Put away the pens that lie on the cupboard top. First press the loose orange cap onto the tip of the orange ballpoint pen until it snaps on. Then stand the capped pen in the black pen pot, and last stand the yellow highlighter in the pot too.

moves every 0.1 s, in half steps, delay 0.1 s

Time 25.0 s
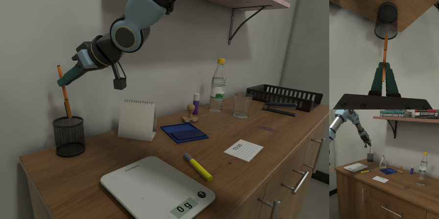C518 R433531391423554534460501409007e539439330

R486556509498500501500
R490568507
R496570506e460542508
R498564501e461540503
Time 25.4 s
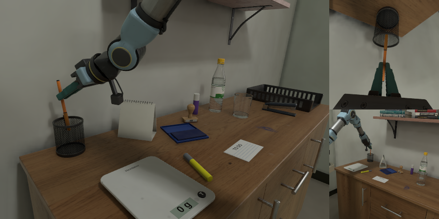C518 R431543393423554534460500408007e533446334

R500556500e469534504
R500542500e478526504
R500526500e487518504
R502510499e495508503
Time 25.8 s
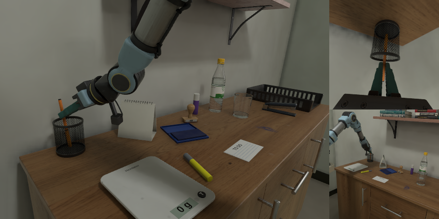C518 R430555393423554534460500408007e526453335

R504502498500500500512e498502501
Re500502500
hold
hold
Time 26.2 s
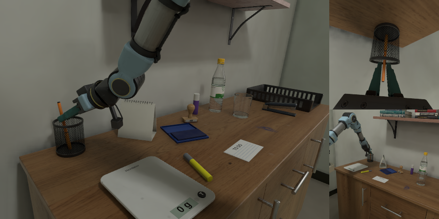C518 R430557393423554534460500408018e525454335

hold
hold
hold
R508486498
R519474493
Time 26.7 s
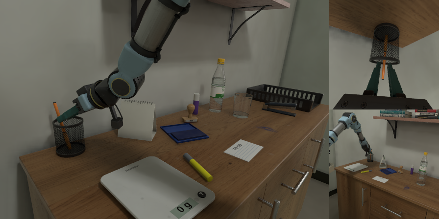C518 R430557393423554534460500408019e526454335

R543458488499500498500
R565454482497502493500
R575464486492510484500
R574484489488514475520
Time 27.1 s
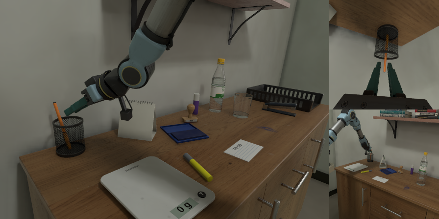C518 R439550391424556534459500409019e533445333

R574496493483516470500
R575502495483518468500
R575506495481518469500
R574508493481516469500
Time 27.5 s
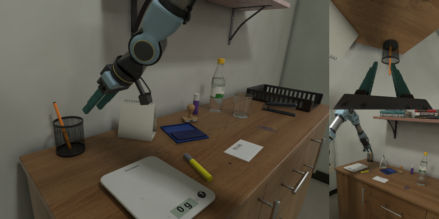C518 R455548389441573535449500414039e543436330

R575510495480516472500
R573512494480516472500
R574512493478518473500
R573512494476518474500
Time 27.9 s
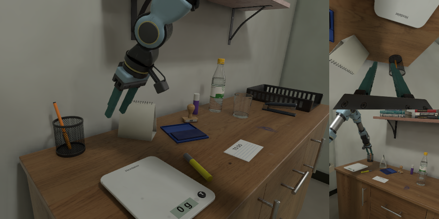C518 R470550388462588529439500421039e552434335

R573512494476516474500
R573512494474516475500
R574512493474516475500
R575512495474518475500e517514532
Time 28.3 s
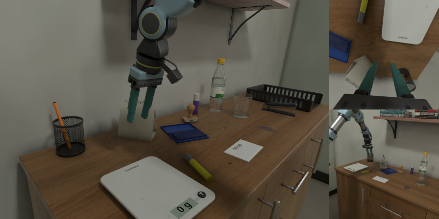C518 R486553387483597516429499430039e557435340

R573516494474518477500e515518535
R573518496472518478500
R570526493472516478500
R566534495473516480500
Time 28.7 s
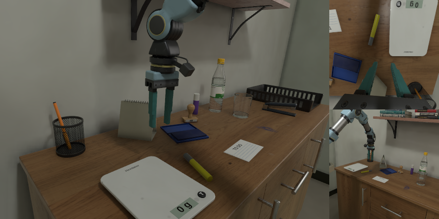C518 R501556385501600497420499440039e560438346

R559544494471516481500
R554550496471518481500
R545558496473516484500
R539560497474514488500
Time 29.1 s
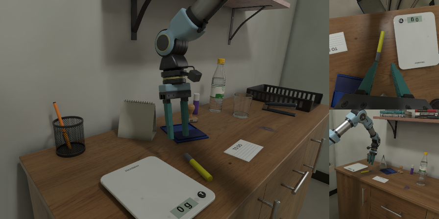C518 R514565384514596475413500450039e560447356

R530550497482510491500
R519534498
R508516498
hold
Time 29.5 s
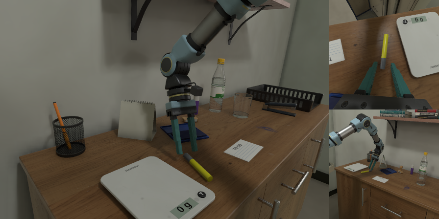C518 R520576384518591462410499457039e559458364

hold
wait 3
R499498498
hold
R499498498
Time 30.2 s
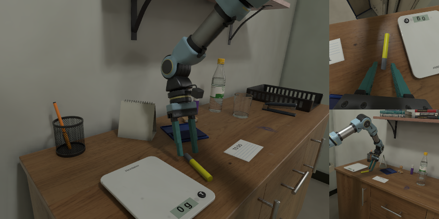C518 R521577384518591462410500456039e559458364

hold
hold
R500502500
R500506500499502498500
R502508499499504498500
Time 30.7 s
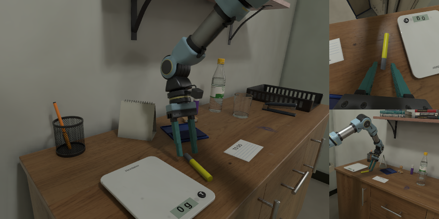C518 R520577384518591462410500457039e559458364

R503508501500506500500
R503508501
R500508500
R499508498
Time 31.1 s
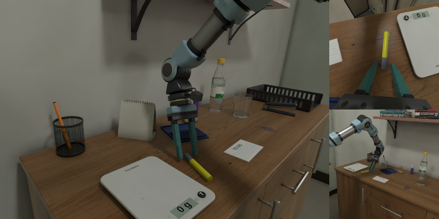C518 R521579384517591461409500459039e559459365

R500508500
R500508500
R500506500
R500498500
hold
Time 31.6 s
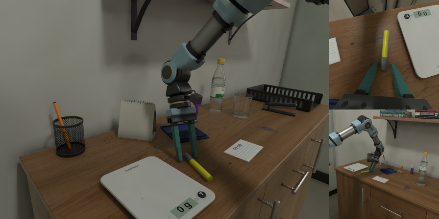C518 R521581384517591461409500459039e559461366

hold
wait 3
R502498499500500500461
hold
hold
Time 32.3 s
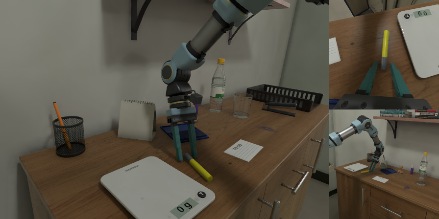C518 R521581384517591461409500459033e559460365

hold
R499498498
hold
hold
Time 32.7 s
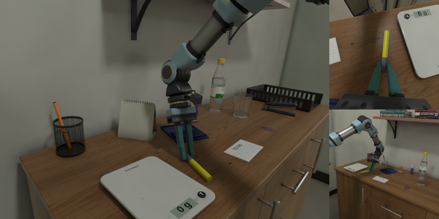C518 R521581384517591461409500459016e559460365

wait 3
R496486500
R489468501503500501500
R480444501509496505500
R473426500515490508500
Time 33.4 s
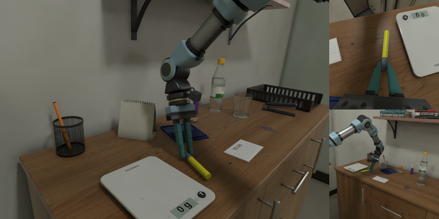C518 R519578384517591462409500459015e559459364

R470418501523486511500
R468418502529484515500
R470418501530484517500
R470418501528484517500
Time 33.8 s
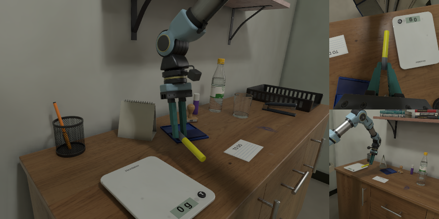C518 R513562385512597479413500451015e560444353

R468422502527484518500
R464422504527484520500
R457426503528484522500
R451430504528484522500
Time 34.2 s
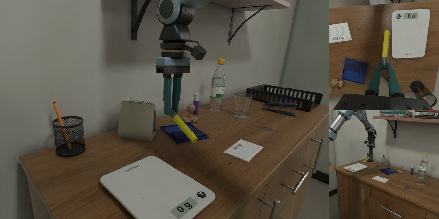C518 R506545386500600500419500441015e565431339

R440440504526484523500
R432448506525482524500
R427460504525482524500
R422470504525484524500
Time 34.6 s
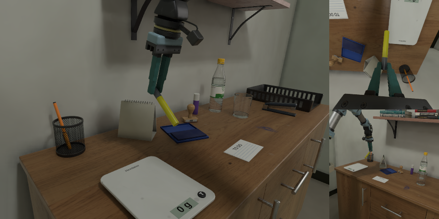C518 R493532387482597518427499431015e568424329

R418482504524484526500
R417490507522484527500
R417496507522484527500
R414500506522484527500
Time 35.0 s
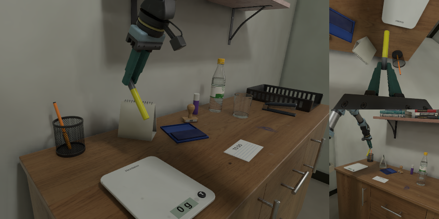C518 R476528388462587531436500423015e565424327

R416502505520484528500
R416502505519484531500
R416500505519482531500
R416500505518482529500
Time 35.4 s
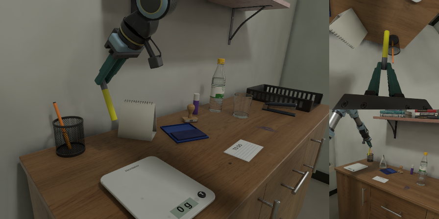C518 R457528389441572537446499416015e555428327

R421500507517484530500e438532501
R429500505514486529500e444534504
R445498502510490522500e461528507
R468500502506494513500
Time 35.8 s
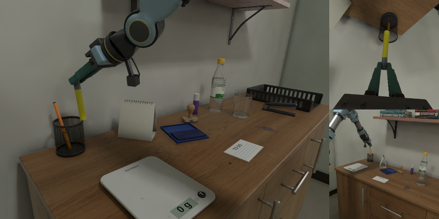C518 R440529390423553536457499410015e543434328

R485498501503498507500
hold
hold
hold
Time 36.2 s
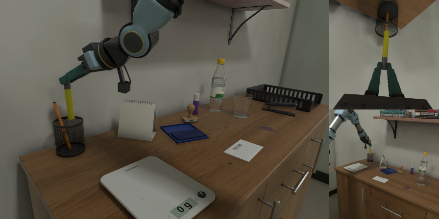C518 R435529391419547536459500409015e540437329

hold
hold
R503498501
hold
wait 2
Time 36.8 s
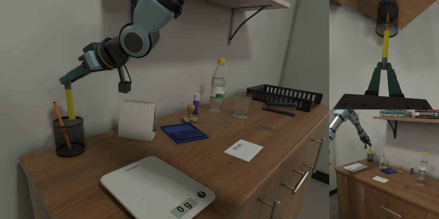C518 R436529391419547536459500409015e540437329

R502510499500498500500
R502522499
R500542500
R499558498
R502568499
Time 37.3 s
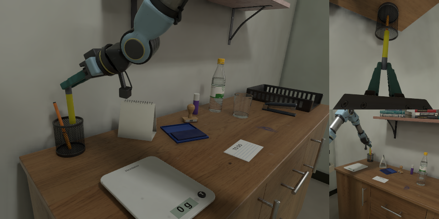C518 R436534391419547535460499408015e538439331

R502568499
R499562498
R500550500
R503536501
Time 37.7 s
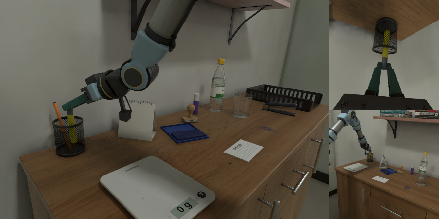C518 R436549391419547535460500408015e531447334

R502524499
hold
R502500499502500499510
R502498499500500500509
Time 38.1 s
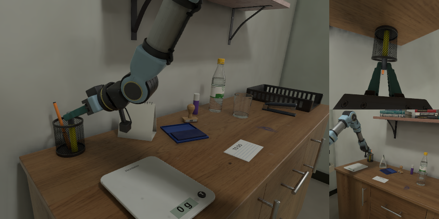C518 R436554391419547535460500408015e529451335

R502498499500500500500
hold
hold
hold
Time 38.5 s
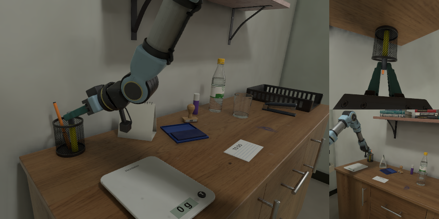C518 R436554391419547535460500408019e529451335

R500498500
hold
hold
hold
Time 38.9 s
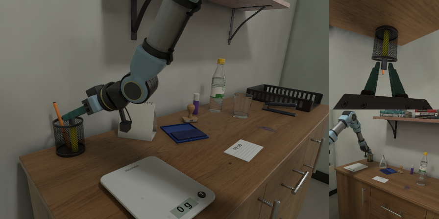C518 R436554391419547536460500408024e528451335

R513490494
R527482487
R550470476
R570466462
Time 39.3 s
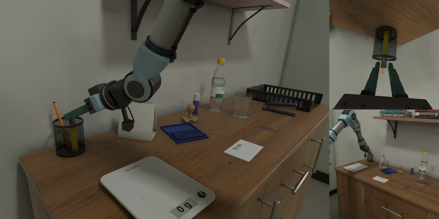C518 R438553390419547536460500408024e530449334

R582468454
R580478453500500500526
R562484463
R539490475
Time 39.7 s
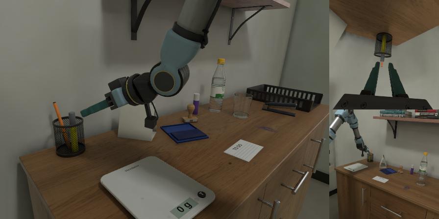C518 R454547381419547536460500408030e539438329

R516496488
R505498496
hold
hold
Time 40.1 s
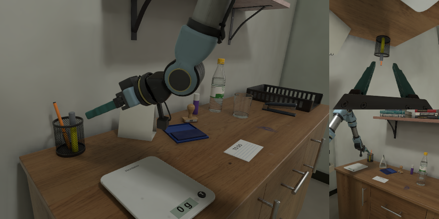C518 R459546377419547536460500408050e541435327

hold
hold
hold
hold
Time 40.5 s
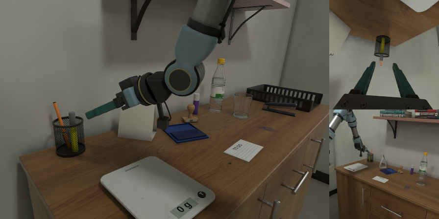C518 R459546377419547536460500408050e541435327

hold
hold
hold
hold
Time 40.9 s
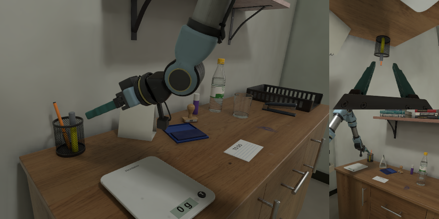C518 R459546377419547536460500408050e541435327

done
